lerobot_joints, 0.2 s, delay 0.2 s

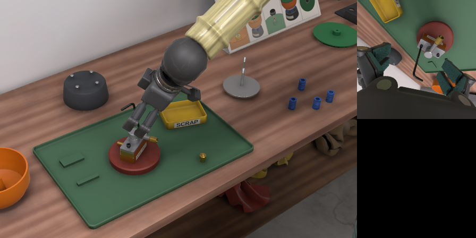R joints 132 13 52 114 -95 -54 73, 719 71 137, 53 -1 -85, -36 91 -23, 112. Torso joints 573. Camera -2 807 957, 50 -59 -63, -75 -66 3
{"j1.pos": 132.1, "j2.pos": 13.3, "j3.pos": 52.4, "j4.pos": 113.7, "j5.pos": -94.7, "j6.pos": -54.4, "j7.pos": 73.4, "grip.pos": 100, "t1.pos": 572.7}

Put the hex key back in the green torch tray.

{"j1.pos": 131.9, "j2.pos": 12.3, "j3.pos": 51.3, "j4.pos": 119.3, "j5.pos": -112.0, "j6.pos": -58.0, "j7.pos": 111.1, "grip.pos": 100, "t1.pos": 571.9}
